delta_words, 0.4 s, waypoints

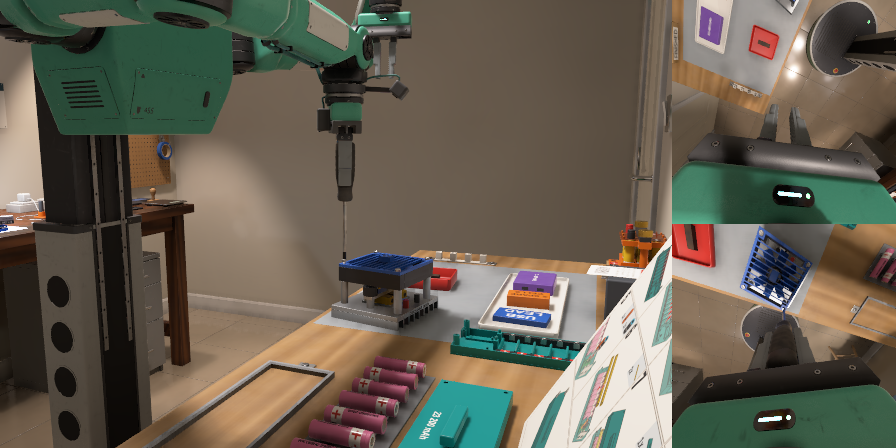R 13 69 963, -1 100 1, 6 1 -100, 29. L 106 -133 1274, 0 100 -1, -98 0 18, 18. Base. Camera 309, 0 15 99, 100 1 0

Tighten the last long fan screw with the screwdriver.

R down 2 tipnear 1 cw 55 close 29 L right 1 down 1 B500499500
